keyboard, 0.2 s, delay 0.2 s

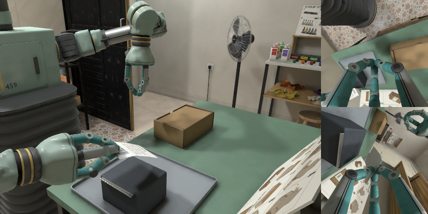R -102 282 453, 72 21 66, 16 -98 13, 0, tips 0 -9 146, 5 3 147, -6 3 146. L -73 267 794, -7 99 -12, 46 14 88, 0, tips 0 9 146, 7 -3 147, -6 -3 146. Base. Camera 454, 0 38 93, 100 -1 0

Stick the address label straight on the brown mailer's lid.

R> d9 r2 w21 e7 j1 z3
